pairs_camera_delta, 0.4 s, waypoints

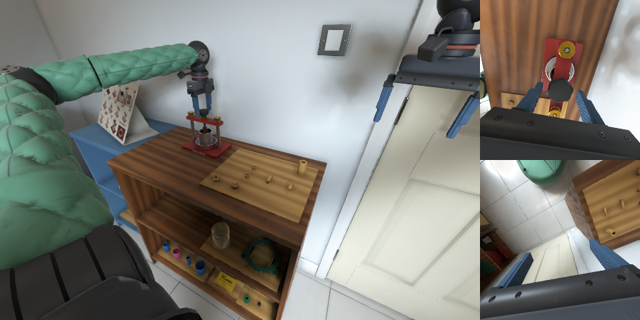R 350 -76 398, 0 84 54, -74 -36 57, 110. L -157 -216 840, 0 84 54, 54 -46 71, 65. Camera 1261, 0 -84 -54

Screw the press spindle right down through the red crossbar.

R: position x=+0 y=+0 z=+0 | L: position x=+1 y=-48 z=-46 rotation rx=+0.1 ry=+0.0 rz=-0.1
